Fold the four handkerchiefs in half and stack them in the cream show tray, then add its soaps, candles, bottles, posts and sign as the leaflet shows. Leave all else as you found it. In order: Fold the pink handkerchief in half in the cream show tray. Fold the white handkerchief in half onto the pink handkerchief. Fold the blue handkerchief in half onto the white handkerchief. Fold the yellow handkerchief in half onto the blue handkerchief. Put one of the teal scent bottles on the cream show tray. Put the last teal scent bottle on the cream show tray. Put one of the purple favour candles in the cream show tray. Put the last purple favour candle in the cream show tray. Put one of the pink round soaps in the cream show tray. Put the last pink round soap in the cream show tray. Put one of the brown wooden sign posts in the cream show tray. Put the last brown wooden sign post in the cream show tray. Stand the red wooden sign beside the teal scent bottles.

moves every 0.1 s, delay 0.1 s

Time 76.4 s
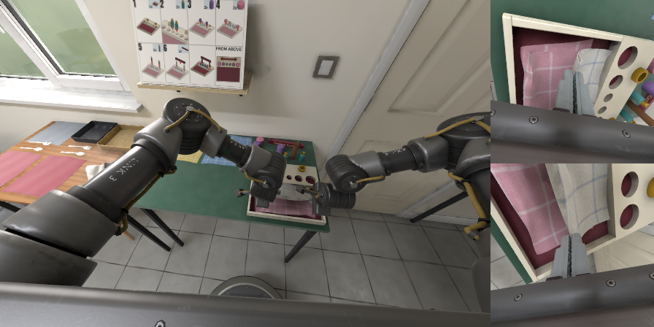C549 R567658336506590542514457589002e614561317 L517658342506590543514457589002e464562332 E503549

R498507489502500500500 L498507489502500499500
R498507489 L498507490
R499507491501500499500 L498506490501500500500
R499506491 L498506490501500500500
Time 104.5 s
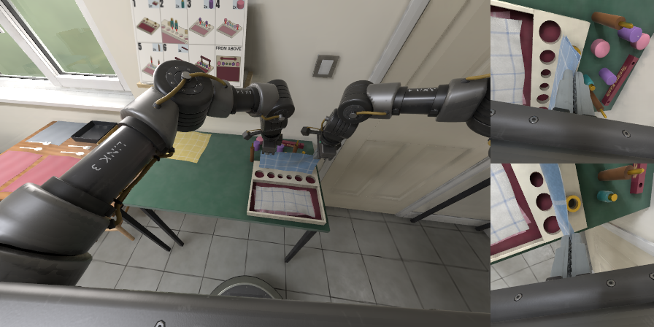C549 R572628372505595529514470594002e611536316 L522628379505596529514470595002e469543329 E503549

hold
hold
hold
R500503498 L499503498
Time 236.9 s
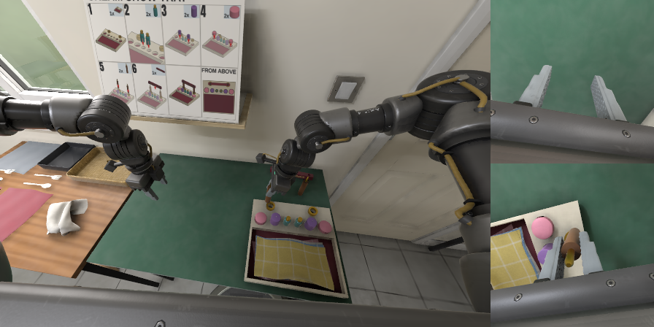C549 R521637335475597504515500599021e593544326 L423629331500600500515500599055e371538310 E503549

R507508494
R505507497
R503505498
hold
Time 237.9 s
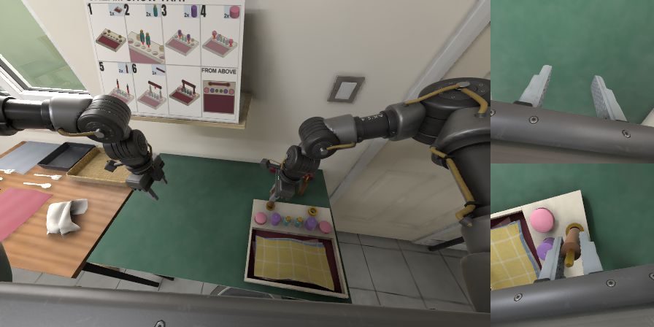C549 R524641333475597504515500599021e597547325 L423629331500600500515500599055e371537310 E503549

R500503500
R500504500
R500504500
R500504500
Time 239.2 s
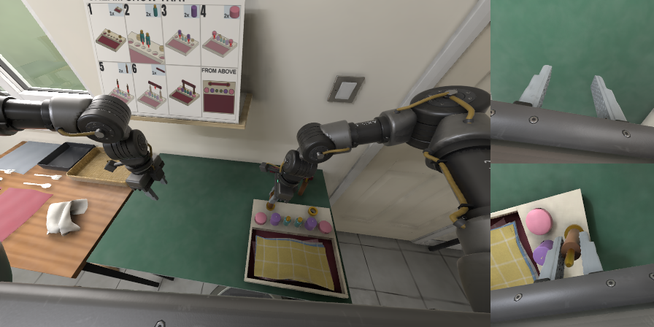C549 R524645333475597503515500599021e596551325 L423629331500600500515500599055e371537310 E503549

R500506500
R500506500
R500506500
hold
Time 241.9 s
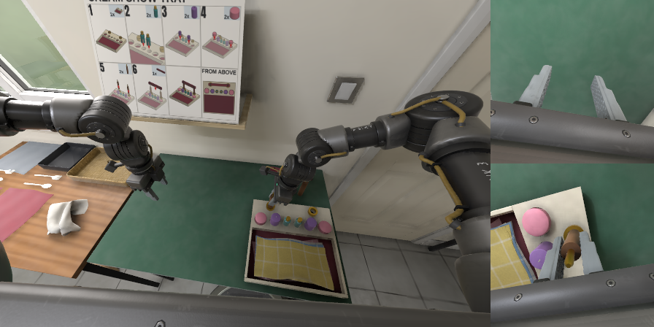C549 R524649333475597504515500599022e596553325 L423630331500600500515500599055e371538310 E503549

R500498500
hold
hold
hold
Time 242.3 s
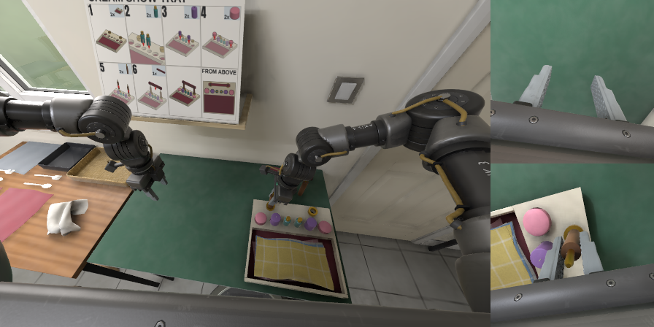C549 R524648333475597504515500599022e596553325 L423630331500600500515500599055e371538310 E503549

R500501499
R500502499
R500502500
R500502500500500500524
hold
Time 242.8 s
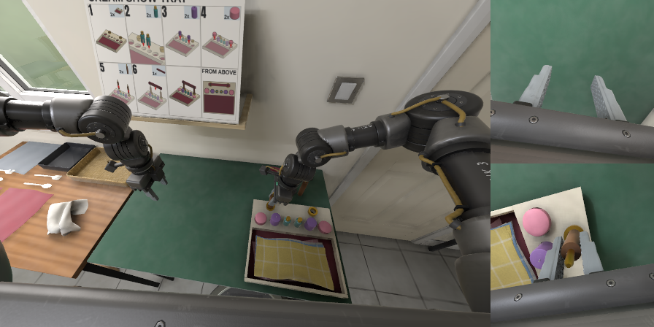C549 R524649333475597504515500599025e596553325 L423630331500600500515500599055e371538310 E503549

hold
hold
hold
hold
R505498499
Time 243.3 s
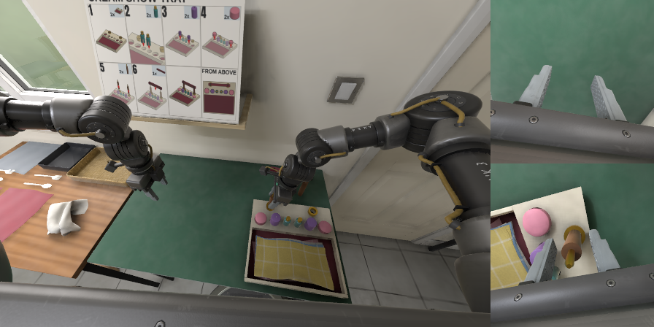C549 R524649332475597504515500599046e596553325 L423630331500600500515500599055e371538310 E503549

R510495499
R514494498
R516494497
R518494497
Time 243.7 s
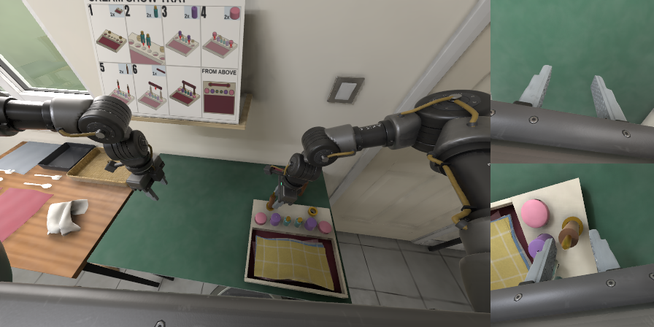C549 R529647332475597504515500599046e601552323 L423630331500600500515500599055e371538310 E503549

R519495498
R521495499
R523495499
R524496500
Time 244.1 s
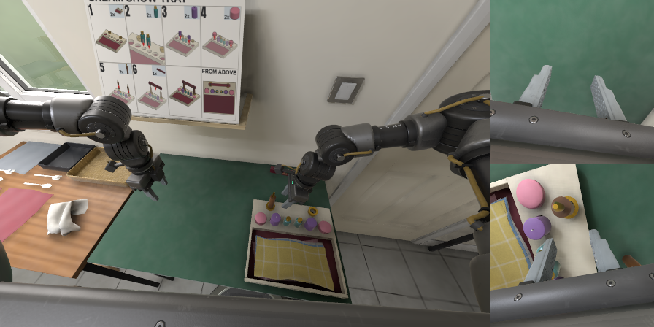C549 R538645331475597504515500599046e610550319 L423630331500600500515500599055e371538310 E503549

R525497500
R526498501e519494487
R527498503e519495486
R528498504e519498485
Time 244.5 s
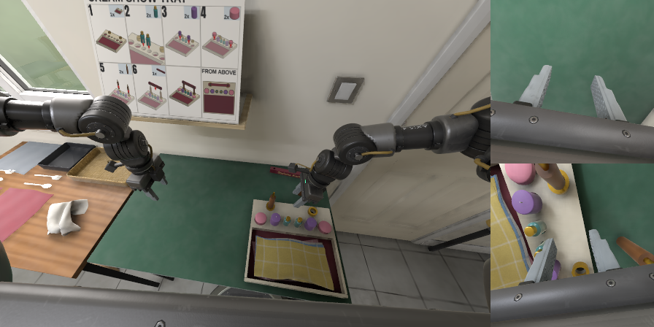C549 R549644332475597504515500599046e619548313 L423630331500600500515500599055e371538310 E503549

R528498505
R527498507
R525499508500500499500
R523500511
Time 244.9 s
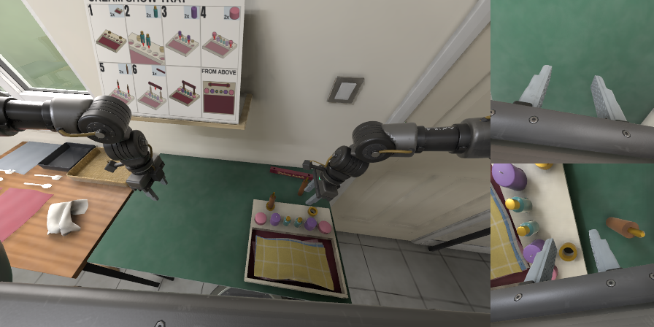C549 R561643335475597504515500599046e627548307 L423630331500600500515500599055e371538310 E503549

R520501513
R519503517
R519504520500501500500
R515505521
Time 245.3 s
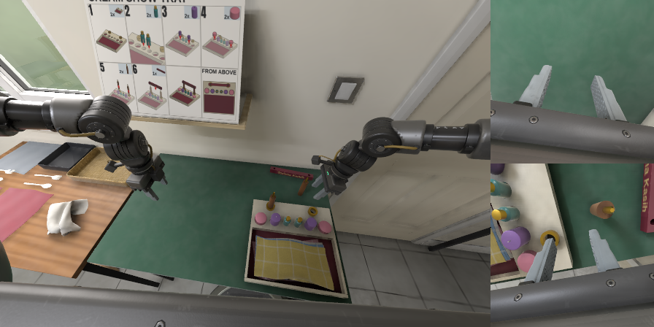C549 R569644342476597503515500599046e629548305 L423630331500600500515500599055e371538310 E503549

R511505520e494501505
R503505518e491501508
R495505516e489502510
R489507511
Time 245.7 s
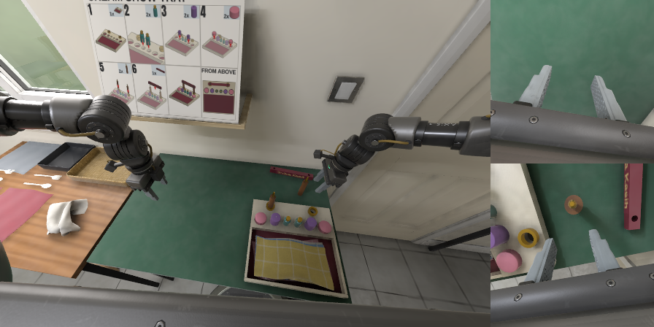C549 R572646349476597503515500599046e627549307 L423629331500600500515500599055e371538310 E503549

R487507507
R487506504
R488505502
R492503501
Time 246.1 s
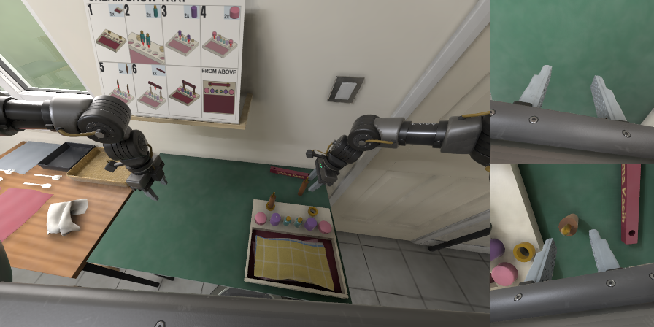C549 R566649352476597504515500599046e622551311 L423629331500600500515500599055e371538310 E503549

hold
R500500500
hold
R500500500
R498502500
R495504501
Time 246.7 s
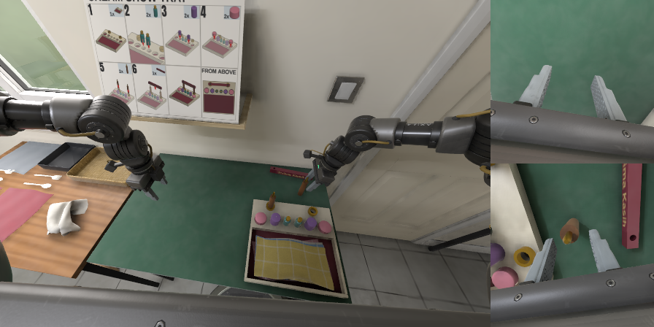C549 R565649352476597504515500599046e621551312 L423629331500600500515500599055e371538310 E503549

R493506501
R492507501500499500500
R493506501
R495504501
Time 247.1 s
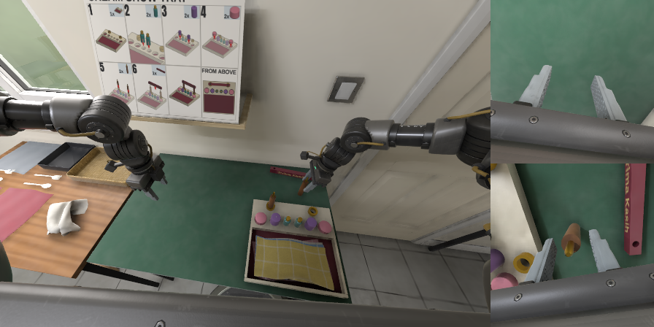C549 R562652352476597503515500599046e619553314 L423629331500600500515500599055e371538310 E503549

R497502501
R499501500
hold
hold
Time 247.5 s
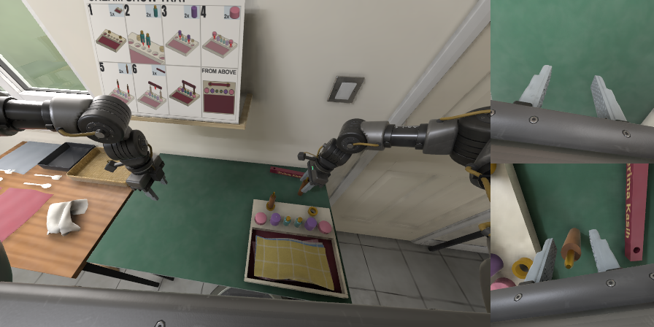C549 R561653353476597503515500599046e618554314 L423629331500600500515500599055e371538310 E503549

R500500500500500500460
R500500500500500500460
R500500500500500500460
R500500500500500500468
hold
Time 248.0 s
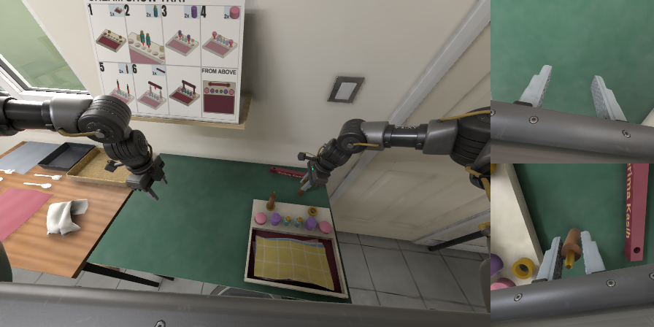C549 R561653353476597503515500599022e618554314 L423629331500600500515500599055e371538310 E503549

hold
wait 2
R500496499
R500492499
R500488499
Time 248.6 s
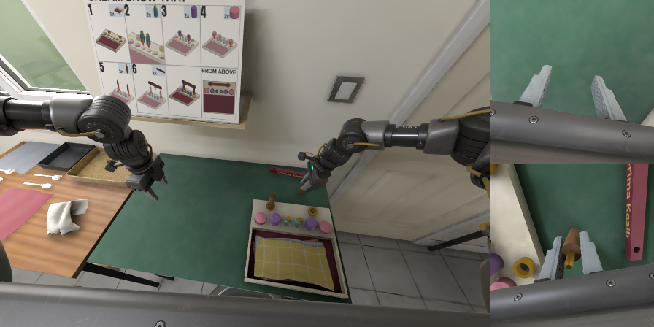C549 R561651352476597503515500599021e618553314 L423629331500600500515500599055e371538310 E503549

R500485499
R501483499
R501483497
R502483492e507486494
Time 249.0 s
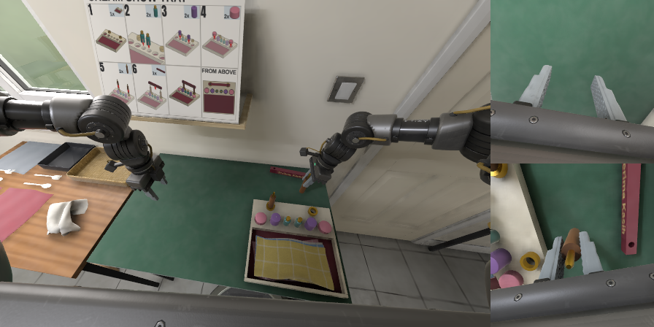C549 R561646352476597504515500599021e619550313 L423629331500600500515500599055e371538310 E503549

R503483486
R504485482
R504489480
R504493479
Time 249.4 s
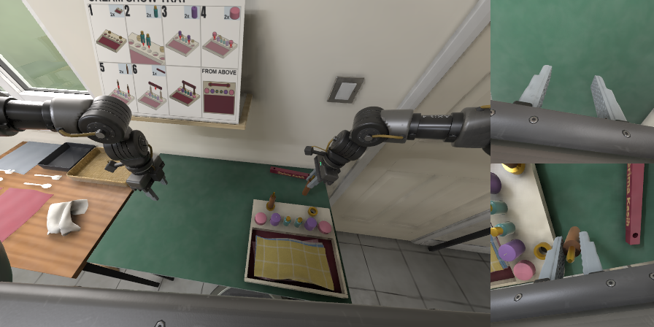C549 R563639345476597504515500599008e624545309 L423630331500600500515500599055e371538310 E503549

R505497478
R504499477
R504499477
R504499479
